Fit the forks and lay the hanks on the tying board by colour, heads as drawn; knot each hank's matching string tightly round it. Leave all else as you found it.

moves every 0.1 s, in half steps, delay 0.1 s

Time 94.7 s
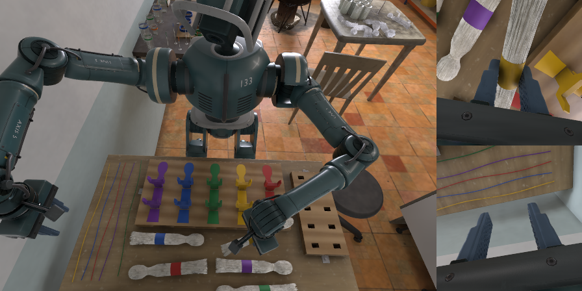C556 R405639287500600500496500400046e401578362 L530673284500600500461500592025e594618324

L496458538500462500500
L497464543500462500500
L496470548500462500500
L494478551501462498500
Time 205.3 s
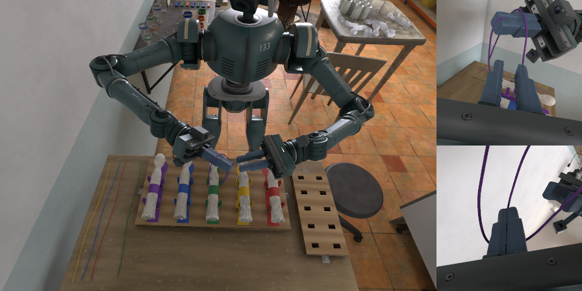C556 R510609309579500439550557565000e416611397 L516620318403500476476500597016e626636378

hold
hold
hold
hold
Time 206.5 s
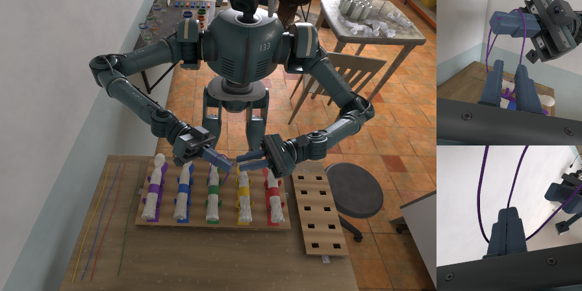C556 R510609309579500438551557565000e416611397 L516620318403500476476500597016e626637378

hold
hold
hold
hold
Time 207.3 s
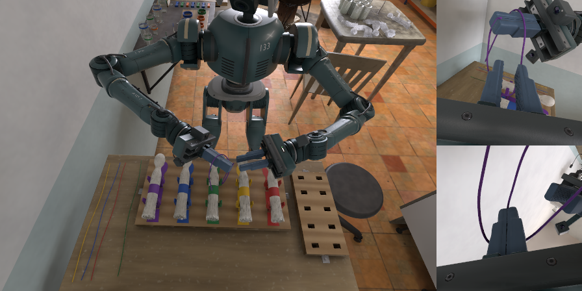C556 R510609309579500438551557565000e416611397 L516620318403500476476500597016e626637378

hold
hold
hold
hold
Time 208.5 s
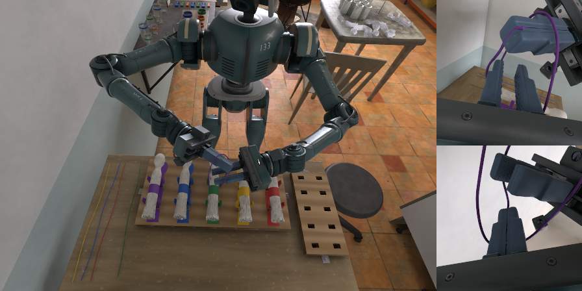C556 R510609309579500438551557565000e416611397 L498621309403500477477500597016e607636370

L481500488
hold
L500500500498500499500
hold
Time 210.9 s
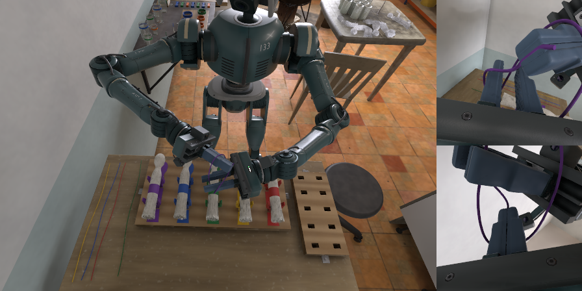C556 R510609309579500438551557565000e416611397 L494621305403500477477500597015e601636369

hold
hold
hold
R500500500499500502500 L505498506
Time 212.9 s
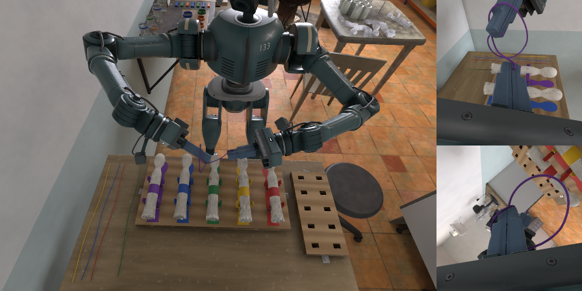C556 R497618320582549470468582548000e416595402 L509623327403520489495529596000e624628375

R462526536485476526500 L479516534482514484500
R463526535485474523500 L479518534481512485500
R467526533483472519500e487504517 L482518534483510487500
R470524533481470515500e485506519 L482518534486510489500
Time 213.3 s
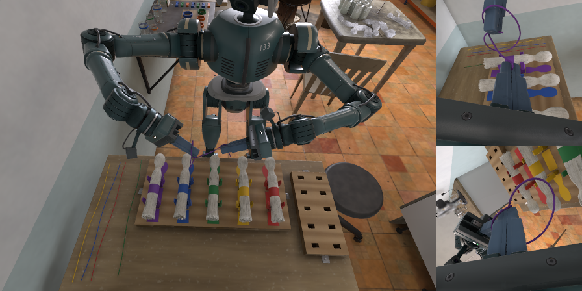C556 R488623328576562478445578531000e413596406 L505627335405531494508542591000e622624373

R471524535481470515500 L481518535486512492500
R468526536481470515500 L478522539484512491500e489484494
R468526536481470515500 L477522540484512491500
R468528536481470515500 L476522542484510491500
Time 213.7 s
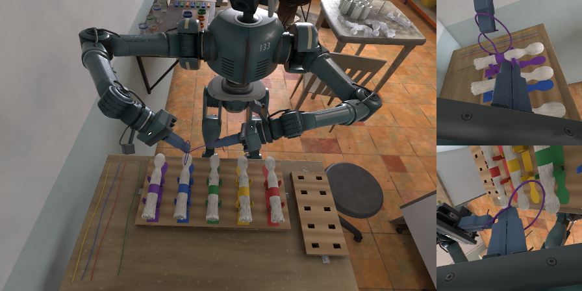C556 R482629335572568485432573506000e409598411 L501631342407538498519551584000e620622372

R466528537481470515500 L476524545486510489500
R466528537481470515500 L474522543486512489500
R468528536482470514500 L474524543484512491500
R467530533482470514500 L476526542484512491500
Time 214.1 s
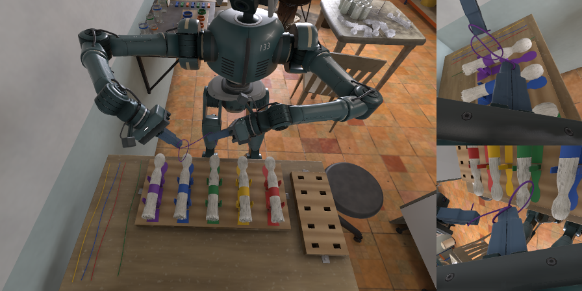C556 R475635343566574489426564480000e406601416 L496636352411545501530558576000e617618371

R467532533481470515500 L475526539484510491500
R467532533481470515500 L475526536484510491500
R467530530481470515500 L476526535486512489500
R467532527480470513500 L475526533487512490500
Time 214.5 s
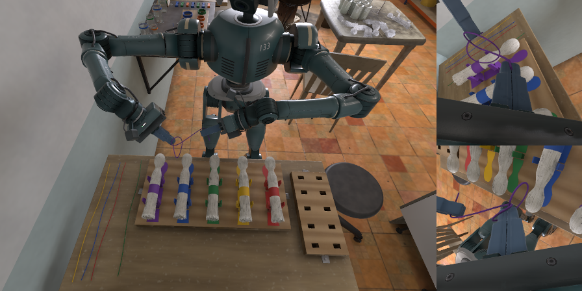C556 R467641350560580492427551455000e402605422 L490641360414551502539564566000e612615369

R467536527482468511500 L472528534486510492500
R467536527483466509500 L472530534488510493500
R468536526482466507500 L471530531488510493500e465486493
R469538524484466505500 L471532528488510493500e462488494
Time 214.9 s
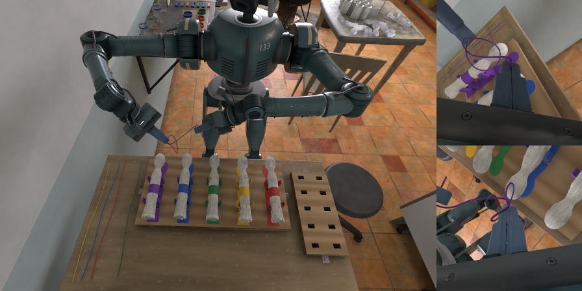C556 R460649356554584494436536432000e400609428 L484647368418556504549567556000e605612368

R467540523484466505500 L471532525488510493500e459494494
R467540520482466507500 L472532524489510494500e461500495
R468540519482466507500 L473532522489510494500
R469542517482464507500 L470532523488512493500
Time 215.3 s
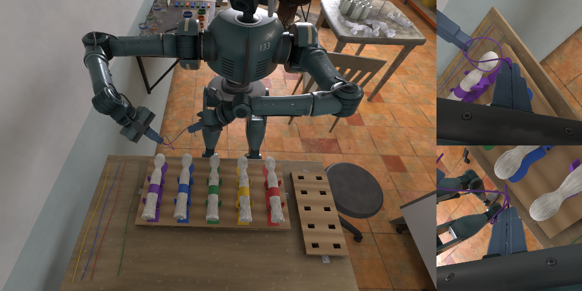C556 R453657361552586496455524414000e398612433 L478654373421561505556569546000e596611366

R469542517481464505500 L469532521488512493500
R469540517484466505500 L471532521488510493500
R471536515484468505500 L474530521489508494500
R476532515486474505500 L478526516491508496500
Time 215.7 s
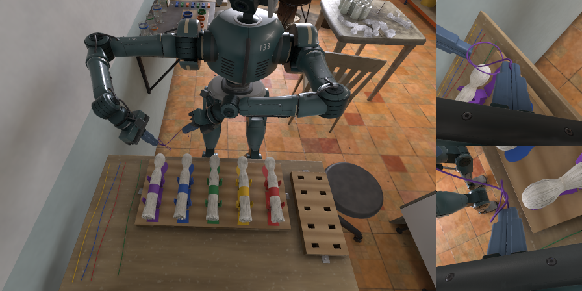C556 R447666365548587498478510403000e397615437 L472661378424565505562570535000e587611366

R487518507493486502500 L488514509
hold
hold
R500500500
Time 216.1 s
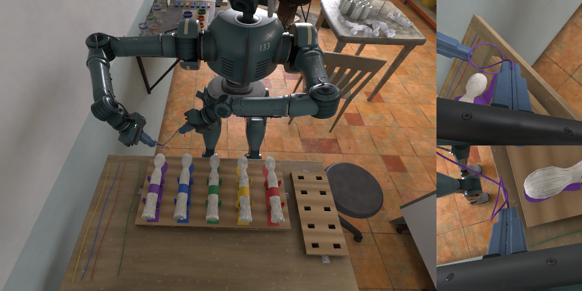C556 R443670367547588498490504401000e397617439 L469665380426567505565570529000e582612366

hold
hold
hold
R499500502
hold
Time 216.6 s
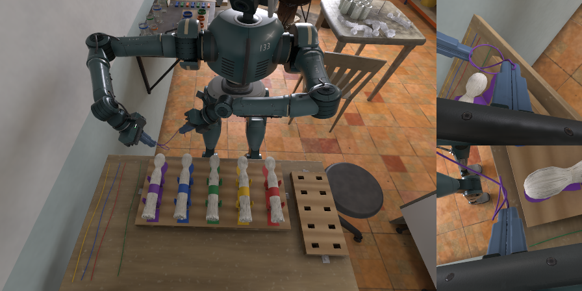C556 R443670367547588498490504401000e397617439 L469665380426567505565570530000e583612366

hold
hold
hold
hold
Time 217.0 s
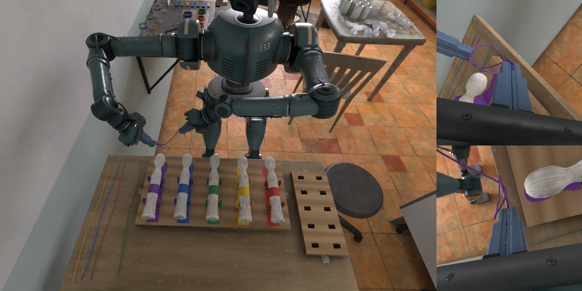C556 R443670367547588498489504401000e397617440 L469665380426567505565570530000e583612366

hold
hold
hold
hold
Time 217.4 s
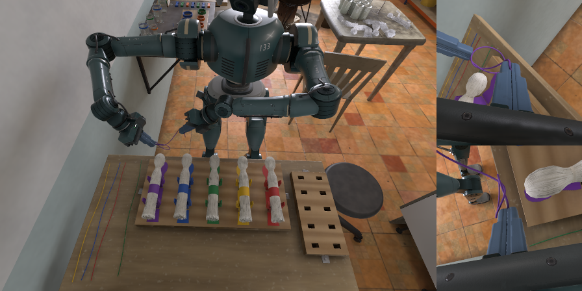C556 R443670367547588498489504401000e397617440 L469665380426567505565570530000e583612366

hold
hold
hold
hold
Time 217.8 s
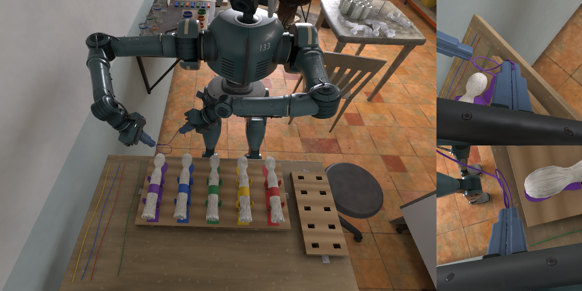C556 R443670367547588498489504401000e397617440 L469665380426567505565570530000e583612366

hold
hold
hold
hold
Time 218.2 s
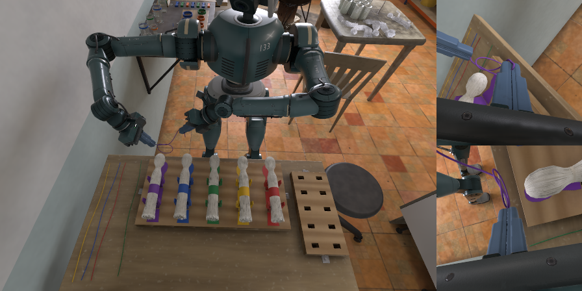C556 R443670367547588498489504401000e397617440 L469665380426567505565570530000e583612366

hold
hold
hold
hold
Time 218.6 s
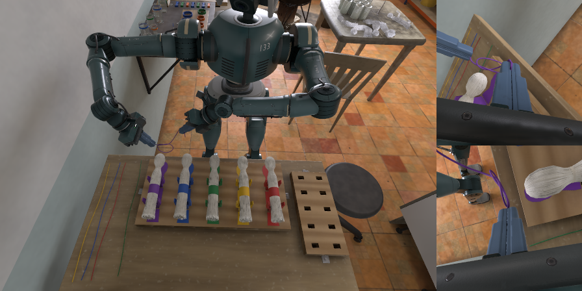C556 R443670367547588498489504401000e397617440 L469665380426567505565570530000e583612366

hold
hold
hold
R503494480 L503494480
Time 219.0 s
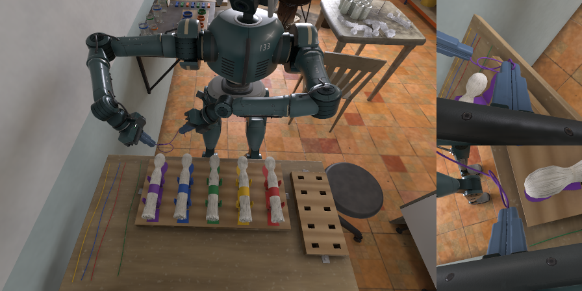C556 R443670367547588498489504401000e397617440 L469665380426567505565570530000e583612366

R504486458e508480460 L506486459
R505488444e510476447 L504488445
R501494443e513478447 L501494443
R498500443499500502500 L498498443
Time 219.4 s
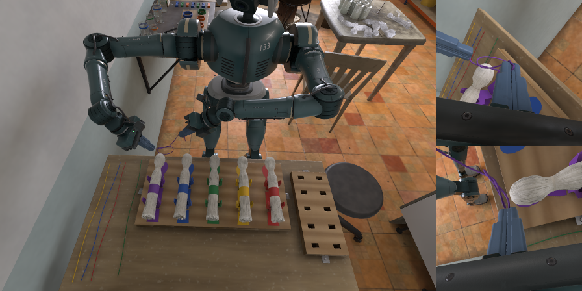C556 R444668359547588498490504401000e398613432 L470663373426567505565570530000e584612366

R496498442 L498500443
R499500449 L499502449
R500502457 L498500456
R499500474 L499500474
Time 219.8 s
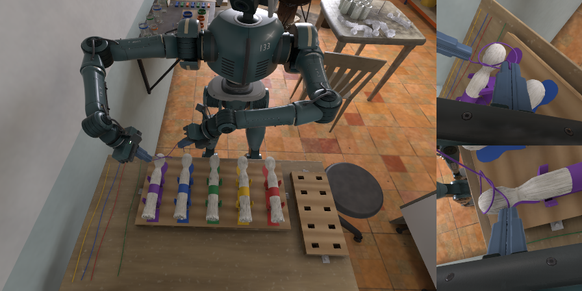C556 R444668348546589498490504401000e402611421 L469663361426567505565570530000e585618366

hold
R500498500498500499500
hold
hold
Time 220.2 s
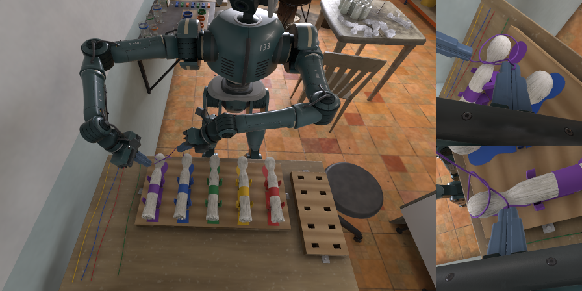C556 R444668344547588498490503401000e403610418 L469663358425566505565570530000e584619366

hold
hold
hold
hold
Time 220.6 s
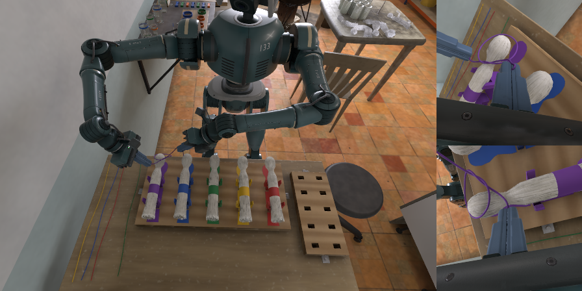C556 R444668344547588498490503401000e403610418 L469663358426567505565570530000e584619366

hold
hold
hold
hold
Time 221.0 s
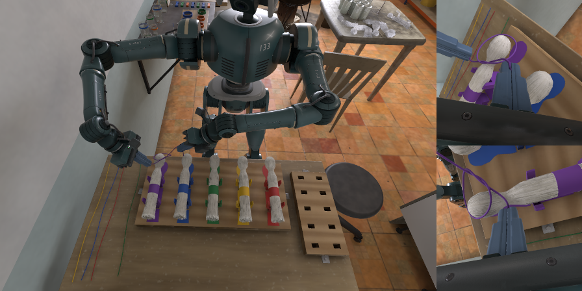C556 R444668344547588498490503401000e403610418 L469663358426567505565570530000e584619366

hold
hold
hold
hold
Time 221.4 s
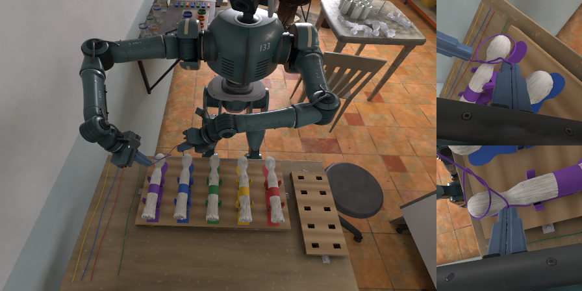C556 R444668344547588498490503401000e403610418 L469663358425566505565570530000e584619366

hold
hold
hold
hold
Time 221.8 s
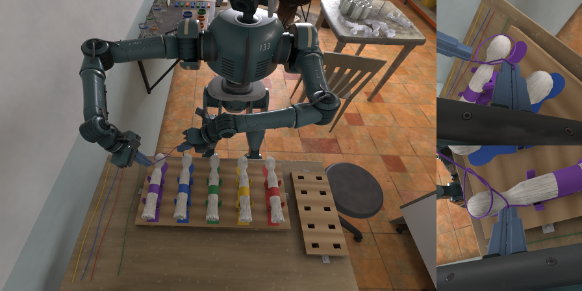C556 R444668344547588498490503401000e403610418 L469663358425566505565570530000e584619366

hold
hold
hold
hold
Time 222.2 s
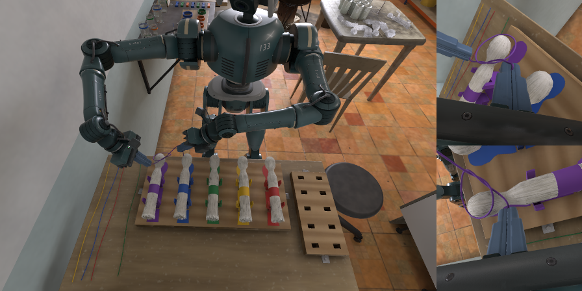C556 R444668344547588498490503401000e403610418 L469663358426567505565570530000e584619366

hold
hold
hold
hold
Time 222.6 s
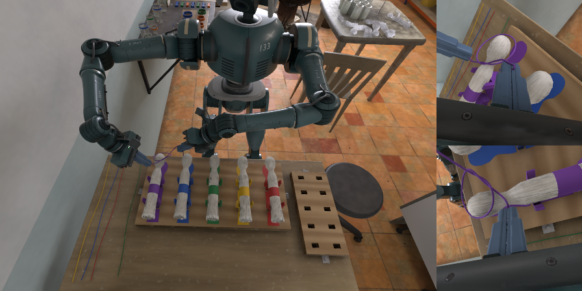C556 R444668344547588498490503401000e403610418 L469663358425567505565570530000e584619366

hold
hold
hold
hold
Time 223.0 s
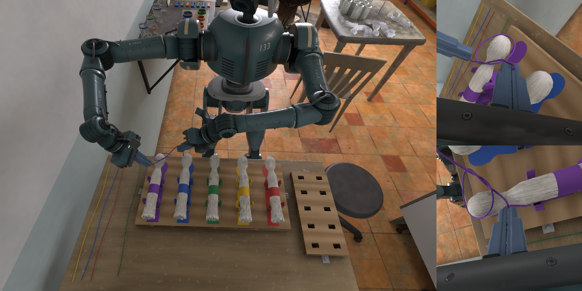C556 R444668344547588498490503401000e403610418 L469663358425566505565570530000e584619366

hold
hold
hold
hold
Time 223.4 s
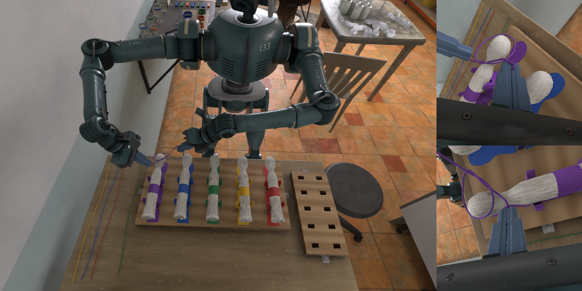C556 R444668344547588498490503401000e403610418 L469663358425566505565570530000e584619366

hold
hold
hold
hold
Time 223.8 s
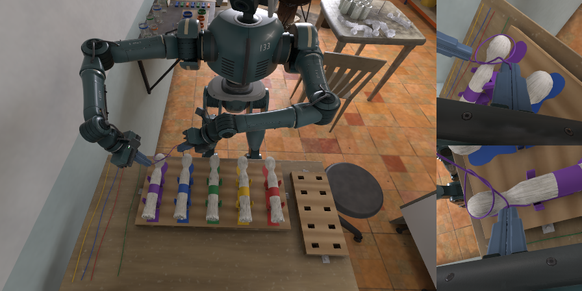C556 R444668344547588498490503401000e403610418 L469663358425566505565570530000e584619366

hold
hold
hold
hold
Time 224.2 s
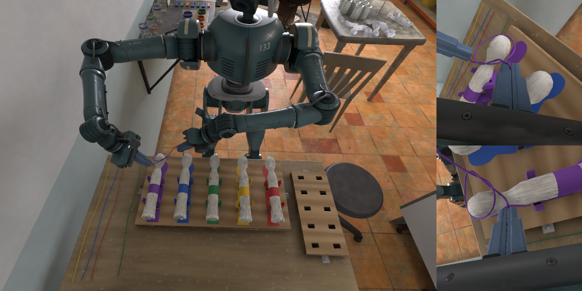C556 R444668344547588498490503401000e403610418 L469663358426567505565570530000e584619366

hold
hold
hold
hold
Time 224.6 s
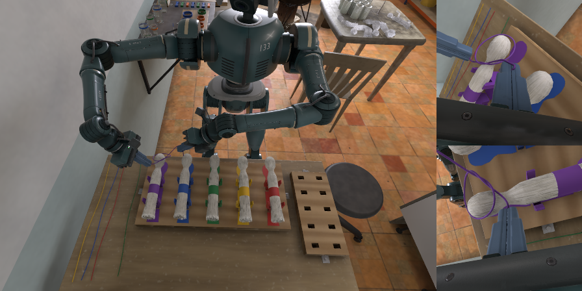C556 R444668344547588498490503401000e403610418 L469663358426567505565570530000e584619366

hold
hold
hold
hold
